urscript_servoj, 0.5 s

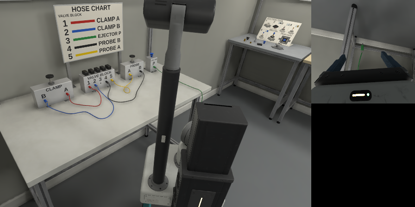R joints 42 102 72 84 61 -9, 526 -160 329, 55 67 -50, -83 51 -24, 110. Torso joints 353. Base. Camera -629 168 1513, 84 3 -54, 8 -99 7
servoj([0.7335, 1.7779, 1.2568, 1.4699, 1.0578, -0.1599])
rq_move(0)
set_torso([0.353])
set_base([0.000, 0.000, 0.0000])

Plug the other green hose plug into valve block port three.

servoj([0.7244, 1.8196, 1.2261, 1.5134, 1.0486, 0.1000])
set_base([0.000, 0.000, 0.0001])
